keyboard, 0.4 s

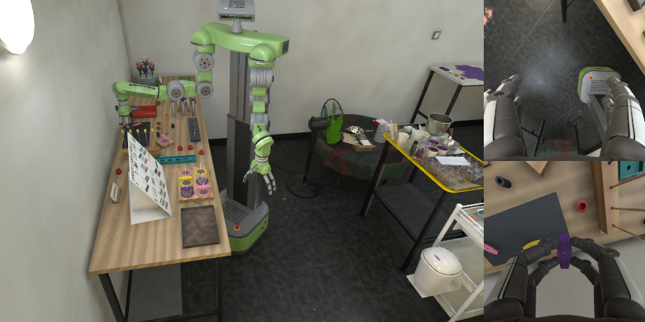R -667 968 1672, -1 100 0, -7 0 -100, 16, tips 18 -15 147, 18 16 146, -18 17 147, -18 -17 147. L 120 978 1163, 0 100 0, -81 0 59, 126, tips 18 74 147, 18 -74 147, -18 -74 147, -18 74 147. Base. Camera 1122, 2 58 81, 100 -4 0

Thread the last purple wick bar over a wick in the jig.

R> d6 r67 s64 q2 x15
